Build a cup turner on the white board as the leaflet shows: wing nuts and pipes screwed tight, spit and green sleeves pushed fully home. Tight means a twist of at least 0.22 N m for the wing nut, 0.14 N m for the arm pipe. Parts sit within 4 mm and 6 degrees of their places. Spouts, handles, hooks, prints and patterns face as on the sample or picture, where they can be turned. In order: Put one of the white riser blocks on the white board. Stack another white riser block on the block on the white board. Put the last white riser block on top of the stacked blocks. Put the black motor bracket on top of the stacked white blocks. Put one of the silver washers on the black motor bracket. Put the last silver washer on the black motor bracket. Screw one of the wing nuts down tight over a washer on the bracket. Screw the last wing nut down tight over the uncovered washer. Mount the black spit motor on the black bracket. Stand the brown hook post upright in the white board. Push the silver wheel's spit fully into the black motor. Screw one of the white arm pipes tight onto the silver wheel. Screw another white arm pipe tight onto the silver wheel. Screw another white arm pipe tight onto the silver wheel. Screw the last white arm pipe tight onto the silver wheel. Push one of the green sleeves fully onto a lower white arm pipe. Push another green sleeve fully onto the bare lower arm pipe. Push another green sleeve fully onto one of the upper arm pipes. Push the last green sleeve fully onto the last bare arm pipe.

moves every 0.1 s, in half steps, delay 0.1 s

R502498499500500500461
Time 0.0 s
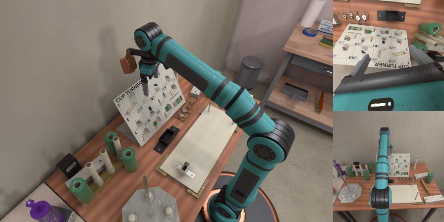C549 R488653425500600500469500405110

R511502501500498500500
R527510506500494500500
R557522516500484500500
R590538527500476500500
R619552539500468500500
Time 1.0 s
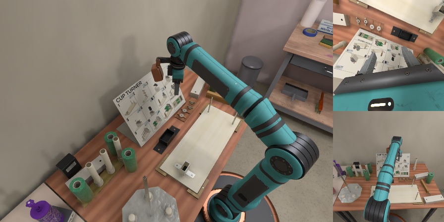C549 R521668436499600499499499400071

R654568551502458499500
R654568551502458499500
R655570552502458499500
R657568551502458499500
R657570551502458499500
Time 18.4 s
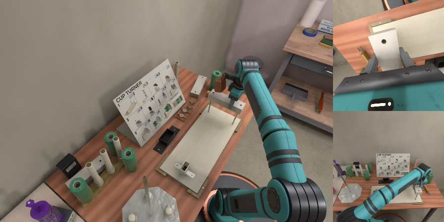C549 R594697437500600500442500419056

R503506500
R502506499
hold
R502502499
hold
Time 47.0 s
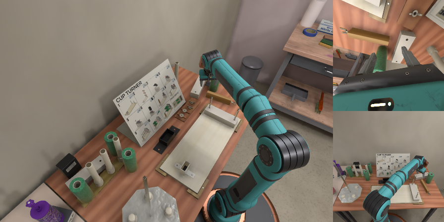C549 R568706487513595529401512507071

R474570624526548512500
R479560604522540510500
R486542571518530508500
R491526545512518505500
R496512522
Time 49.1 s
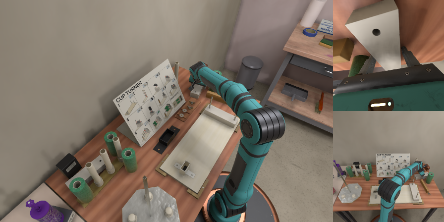C549 R562733512518590540408500540071

hold
R502498499500500500460
R502498499500500500460
R502498499500500500460
R502498499500500500490
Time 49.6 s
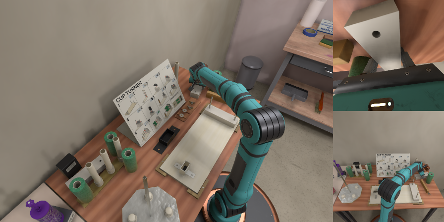C549 R562734512518590540408500540056

R502498499500500500490
R502498499500500500490
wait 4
R500490497
R500482497
R500466497
R502452496
R503444497
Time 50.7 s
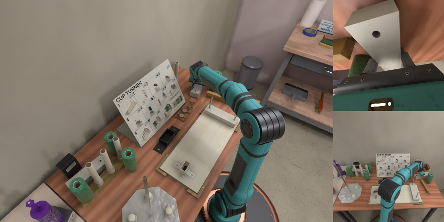C549 R562731512518590540408500540056

R502440499
R502450499
R500460497
hold
hold
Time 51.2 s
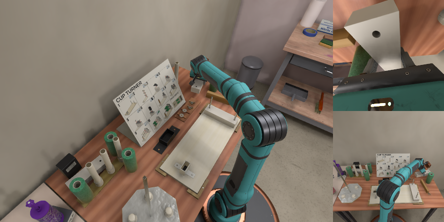C549 R562723512518590540408500540056

hold
R502494499
hold
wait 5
R499478496500494500500
R499454496497484500500
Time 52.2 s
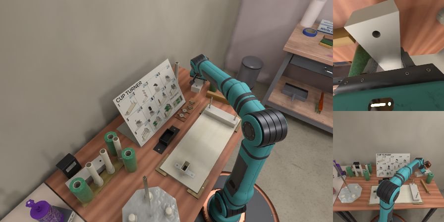C549 R562721512518590540408500540056

R497412497496470501500
R499378496493456501500
R501356489490446501500
R507352478490440501500
R526376451491436502500
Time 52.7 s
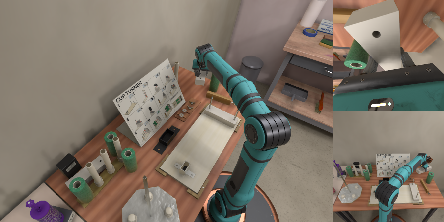C549 R561702511508592539401502516056

R545410421494434502500
R568446387495434504500
R581472365497434503500
R589488353500434503500
R593496349503434503500
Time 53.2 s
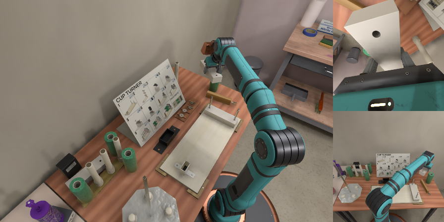C549 R572688493489593535404500471056

R593498349504434505500
R593498349507434505500
R592498353507436505500
R585502361508440506500
R570512385507452505500
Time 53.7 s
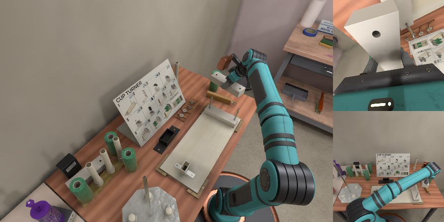C549 R588688466473591530424499435056

R552522417505466503500
R531526451503480500500
R517522477
R508516491
hold
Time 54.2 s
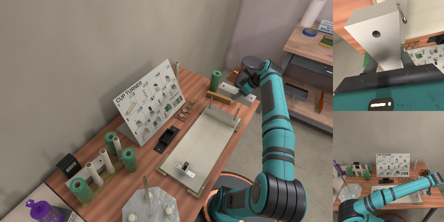C549 R598692450464590526441501419056

hold
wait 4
R503498500
hold
hold
R493498495
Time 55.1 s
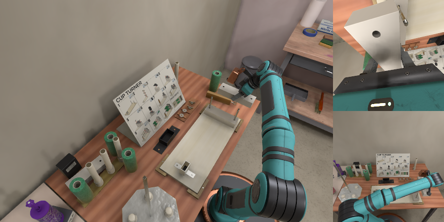C549 R598693450464590526442500419056

R484498490
R470500484
R456500477
R448500474
R444500472
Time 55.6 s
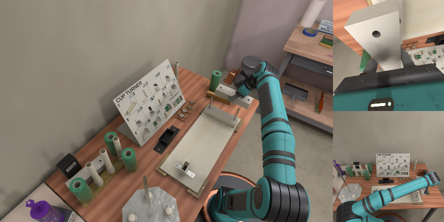C549 R593694448465590526442500419056

R452502476
R463506482498498501500
R478510487
R489512494
R497514497
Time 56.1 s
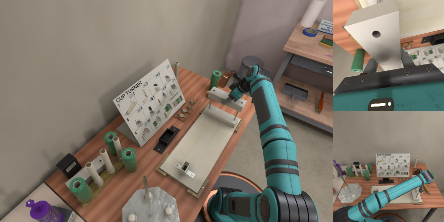C549 R585695444464590525442500418056

R500514500
R503512500
R503510500
hold
hold
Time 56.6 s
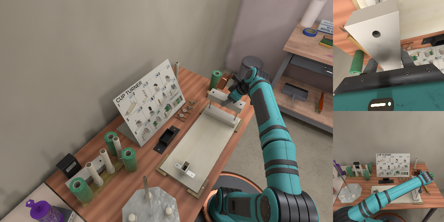C549 R584698444464590525442500418056

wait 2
R502500499
R502504499
R502506499
R502506499
R503504497
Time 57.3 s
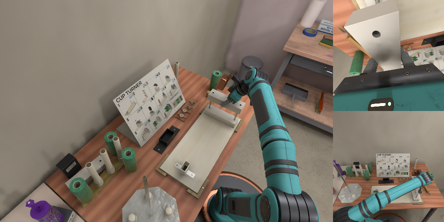C549 R584699444464590525442500418056

R503502497
R502502499
R503502500
R503502500
hold
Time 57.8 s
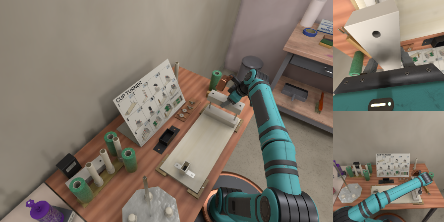C549 R584700444464590525442500418056

R502500499
R502502499
hold
R502502499
hold
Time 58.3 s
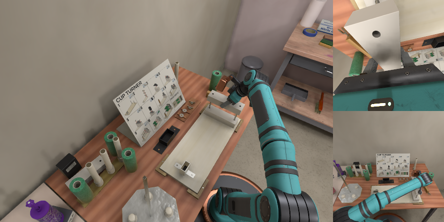C549 R584701444464590525442500418056

hold
hold
R502502499
R502508499
R502518499
R503526500
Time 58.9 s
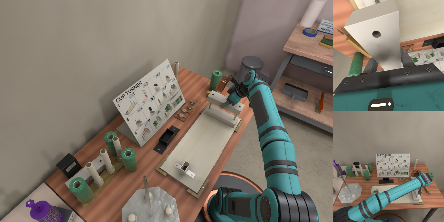C549 R584702444464590525442500418056

R503536500
R503542500
R502548499
R503548497
R502546499
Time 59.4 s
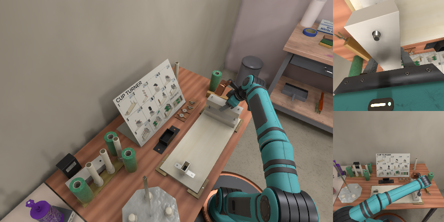C549 R584709444464590525442500418056

R502544499
R502538499
R502532499
R502522499
R503512500
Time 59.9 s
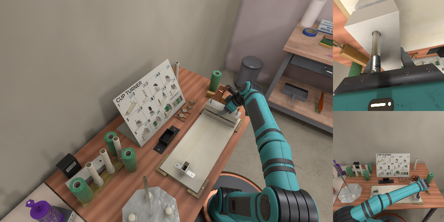C549 R584718444464590525442500418056

hold
hold
hold
R502500499500500500512
hold
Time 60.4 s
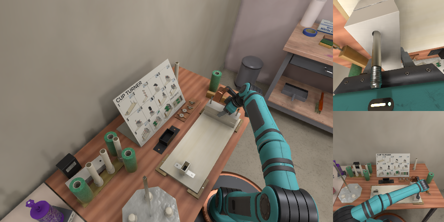C549 R584720444464590525442500418056

hold
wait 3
R502488499
R502474499
R502450499
R500428497
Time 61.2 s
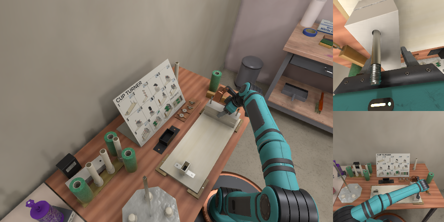C549 R584720444464590525442500418068

R489412494502498499500
R471408485500494497500
R441414472502486493500
R413424459504480489529
R393436448505474488500
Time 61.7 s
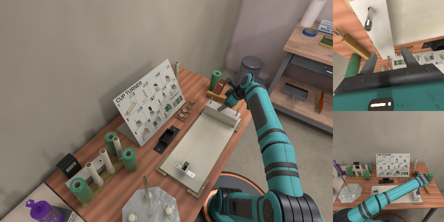C549 R580703442465590525445501417068

R383444443505472488500
R383450443505472488500
R383454446505472488500
R384456444505472488500
R383458446504472489500
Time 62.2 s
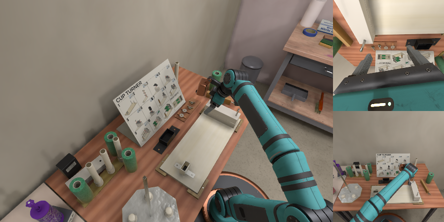C549 R558692431470593522461509408097

R384460444504472489500
R382466444502472487500
R378474443501470489500
R373482441501470489500
R369490439501468489500
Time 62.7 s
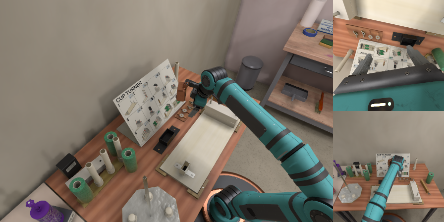C549 R535685421475595519480515403097

R364496436501468489500
R357498434501466489500
R351500431501464486500
R347500429501464486500
R345502426499464487500
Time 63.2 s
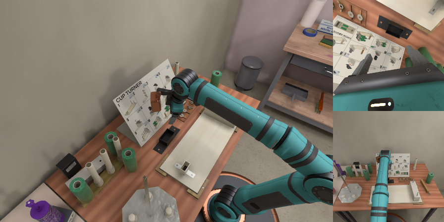C549 R508683408480597516503517401097

R345502426499464487500
R345500426498462489500
R347500427497462487500
R346500428497462487500
R346502428497464487500
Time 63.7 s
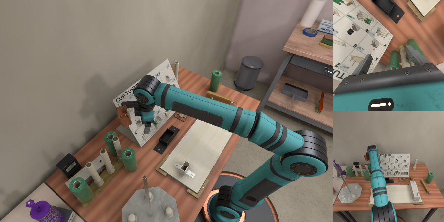C549 R477684394487598512529515406097

R345502426497464487500
R345502426495464488500
R346502428495462488500
R349502428495462488500
R354508431496462490500
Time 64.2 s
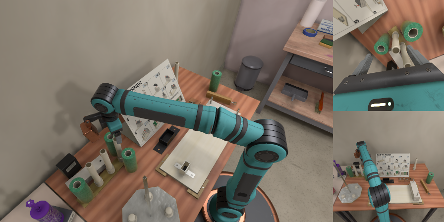C549 R446684380494600507553510416097

R374524438495464491500
R398544451495466491500
R434564467495470491500
R464574484496474493500
R488564492496482495500
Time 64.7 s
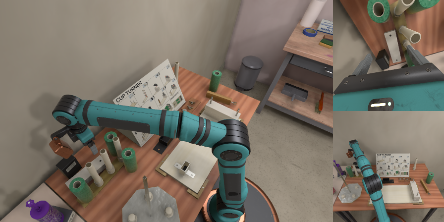C549 R422690369500600504572503431097

R497546497497488497500
R502522499
hold
hold
hold
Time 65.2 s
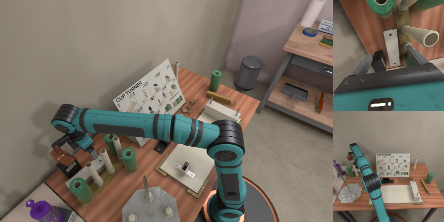C549 R420699367502600502578500438097

hold
hold
hold
R503496503
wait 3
R503498500
hold
hold
R501498502
R501498504 B499501500
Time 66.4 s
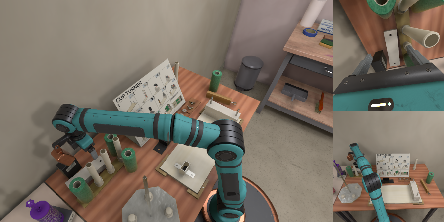C549 R420699368502600502578500438097

R498498507 B497503500
R496496511 B496504500
R495496515 B495505500
R493498522 B494507500
R491498524 B493508500
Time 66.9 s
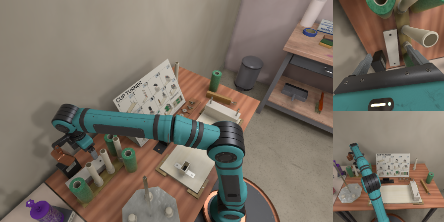C549 R420699368502600502578500438097

R488498526 B492509500
R487498530 B491510500
R487498533 B490511500
R485498534 B489511500
R485498537 B489512500
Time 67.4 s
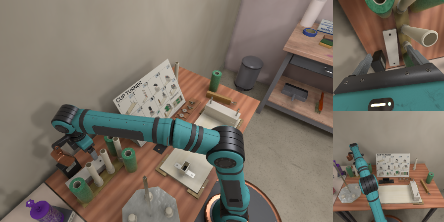C549 R420699367502600502578500438097

R485496540 B489512500
R482498540 B489513500
R483498541 B488512500
R483498539 B488512500
R485496540 B489512500
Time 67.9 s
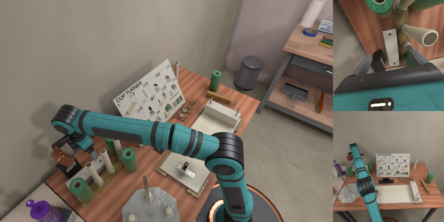C549 R420699367502600502578500438097

R485498537 B490512500
R484498536 B490511500
R485496534 B490510500
R488496532 B491509500
R488498529 B492509500
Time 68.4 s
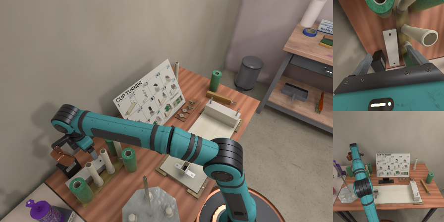C549 R420699367502600502578500438097

R490500525 B493508500
R492498521 B495506500
R495496515 B496504500
R496496514 B497503500
hold
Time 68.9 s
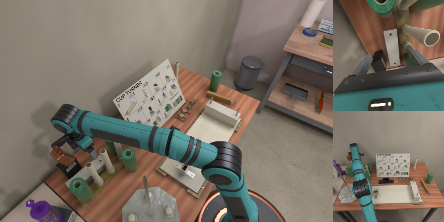C549 R419699367502600502578500438097

hold
hold
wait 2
R500500497498500501491
R500504494498502501500
R498510491497504503500
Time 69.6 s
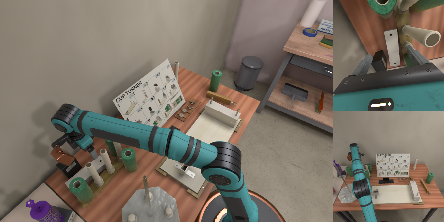C549 R419699368502600502578500438097

R497518487495506504500
R495528486494508505500
R495536486494506505500
R498544489
R499550493498502504500
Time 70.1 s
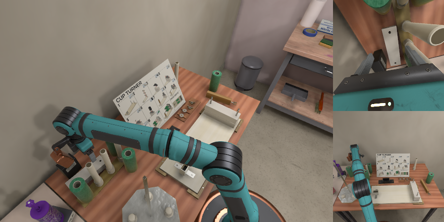C549 R418703366500600499576500435088

R502556496
R502556499
R502554499
R502548499
R502536499
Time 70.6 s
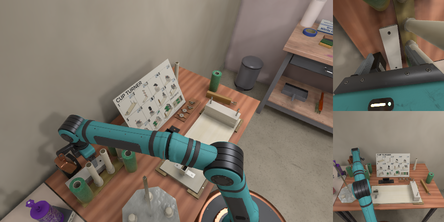C549 R418714365498600498575500434088

R503524500
R503514500
hold
hold
hold
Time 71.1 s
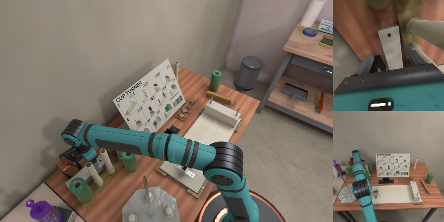C549 R418720365498600498575500434088

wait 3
R502496499
hold
hold
R502506499
R502516499
R502534499
R502548499
R502554499
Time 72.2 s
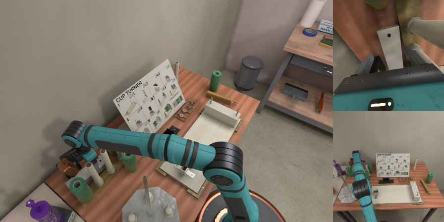C549 R418723364498600498575501434088

R502550499
R502538499
R502524499
hold
hold
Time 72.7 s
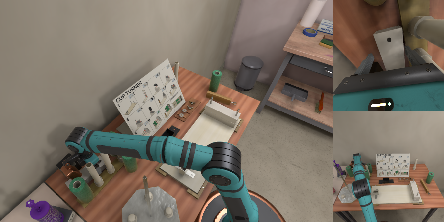C549 R418732364498600498575500434088

hold
R501498502500500500460
R501498502500500500460
R501498502500500500460
R502498499500500500460
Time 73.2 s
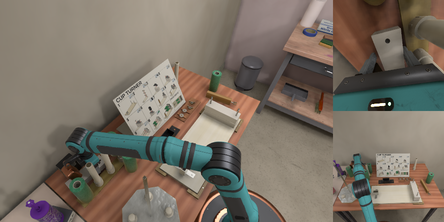C549 R418733364498600498575500434072

R502498499500502500490
R502498499500502500490
R503498500500500500490
R503498500500500500500
hold
hold
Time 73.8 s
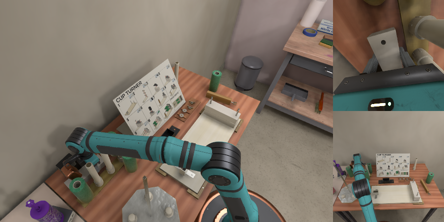C549 R418733364498600498575500434056

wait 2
R500484500
R500468500
R502440499
R503416500
R503396500
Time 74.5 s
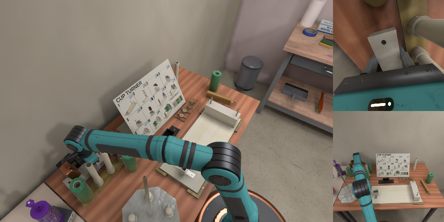C549 R418728364498600498575500434056

R503388500
R502386499
R502392499
R502410499
R503432500
